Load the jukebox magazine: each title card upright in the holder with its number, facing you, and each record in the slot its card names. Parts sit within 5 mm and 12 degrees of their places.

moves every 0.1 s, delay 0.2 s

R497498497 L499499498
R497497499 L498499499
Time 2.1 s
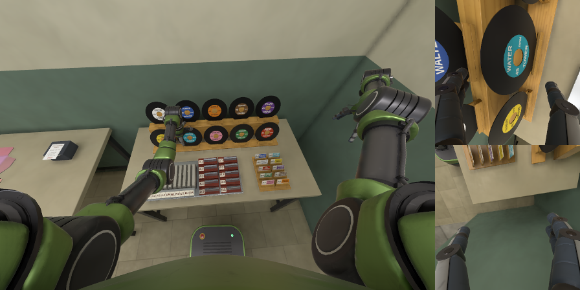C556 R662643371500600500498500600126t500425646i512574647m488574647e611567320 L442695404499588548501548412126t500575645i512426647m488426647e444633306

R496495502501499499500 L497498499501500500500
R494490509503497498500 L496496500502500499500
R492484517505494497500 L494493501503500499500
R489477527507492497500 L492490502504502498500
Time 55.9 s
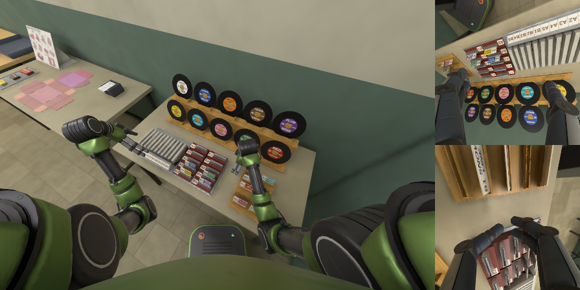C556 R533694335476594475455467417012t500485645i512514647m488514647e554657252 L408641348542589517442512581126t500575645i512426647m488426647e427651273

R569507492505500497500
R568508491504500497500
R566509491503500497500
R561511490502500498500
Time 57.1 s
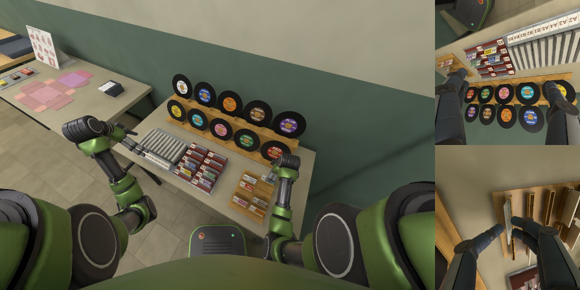C556 R577705328480596482454475415012t500485645i512514647m488514647e555657241 L408641348542589517442512581126t500575645i512426647m488426647e427651273

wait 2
Rt500504501i500494500m500494500
hold
Rt500505500i500494500m500494500
Rt500506500i500494500m500494500
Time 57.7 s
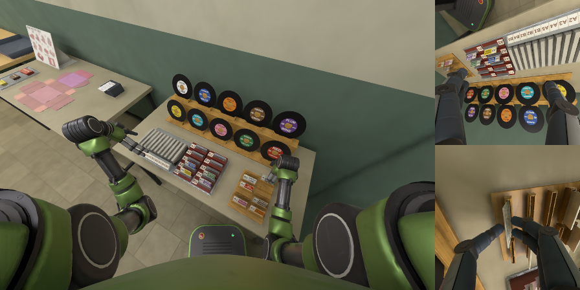C556 R577706328480596482454475415010t500486645i512513647m488513647e555657241 L408641348542589517442512581126t500575645i512426647m488426647e427651273

R500498500t500502499i500499499m500499499
R501494501t500504498i500497498m500497498
R502488503t500507496i500495497m500495497
R503481505
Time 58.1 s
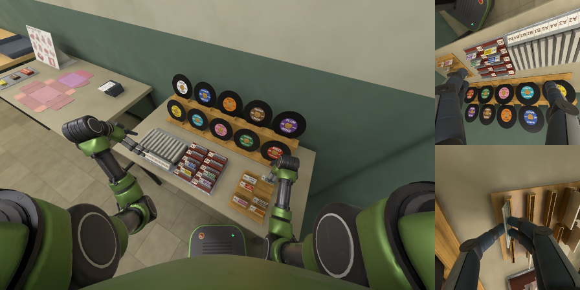C556 R577705328480596482454475415001t500490646i512508647m488508647e555657241 L408641348542589517442512581126t500575645i512426647m488426647e427651273

R501477508
R494477510t500505498i500494498m500494498
R481478513
R466481517499500501500
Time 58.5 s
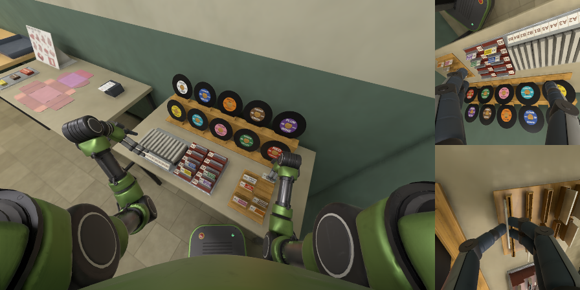C556 R577699330480596482454475415000t500492645i512508647m488508647e556658245 L408641348542589517442512581126t500575645i512426647m488426647e427651273

R452484519497500502500
R443486521497500502500
R438489520496500502500
R435491520497500502500
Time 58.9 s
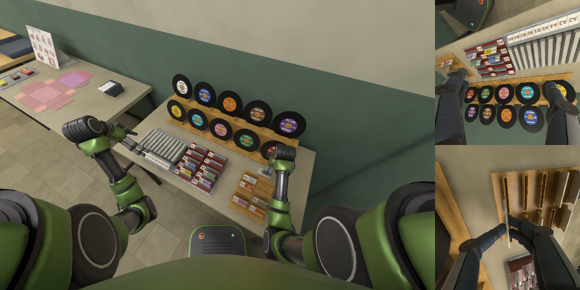C556 R566693336480596480454473416000t500491645i512507647m488507647e556657251 L408641348542589517442512581126t500575645i512426647m488426647e427651273

R435493519496499503500
R434495519497499503500
R434496518497500503500
R434497518497500503500
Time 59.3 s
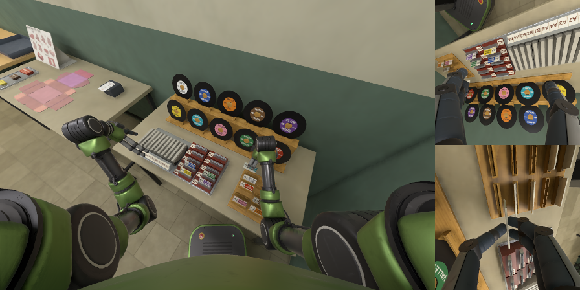C556 R544690343478595476455468417000t500491645i512507647m488507647e554656260 L408641348542589517442512581126t500575645i512426647m488426647e427651273

R434498518497500503500
R434499518497500502500
R434500518497500502500
R434500518497500502500
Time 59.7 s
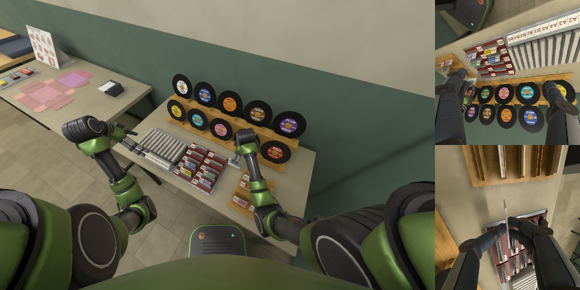C556 R521690350475593472456464418000t500491645i512507647m488507647e548653271 L408641348542589517442512581126t500575645i512426647m488426647e427651272

R435500518497500503500
R435501518497499503500
R435502519
R436503519499500502500
